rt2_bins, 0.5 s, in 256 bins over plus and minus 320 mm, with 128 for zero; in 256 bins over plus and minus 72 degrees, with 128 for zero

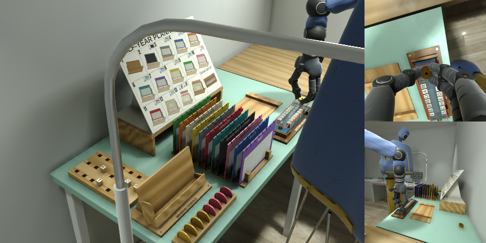R 610 -395 75, 0 1 -100, -100 -6 0, 14, tips 0 -19 175, 15 17 177, -15 17 178. Base. Camera -278 716 856, 71 -44 -56, -53 -85 0

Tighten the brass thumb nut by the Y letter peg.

0 128 128 128 128 128 99 221 128 120 131 128 134 130 128 135 130 128 128 128
